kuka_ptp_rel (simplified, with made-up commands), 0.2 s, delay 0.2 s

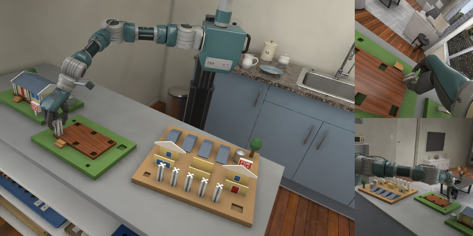R joints 81 83 -95 73 75 -43 30, 519 -626 942, 0 0 -100, 85 -52 0, 18, tips 15 23 124, 15 70 126, 7 43 73, -10 41 65, -22 39 59. Torso joints 725. Base. Camera 1323 -265 1538, -85 9 -53, 1 99 15

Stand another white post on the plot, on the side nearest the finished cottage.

PTP_REL {A1 1.65, A2 0.07, A3 1.70, A4 2.40, A5 -1.74, A6 -3.72, A7 1.45}
GRIP(18.8)
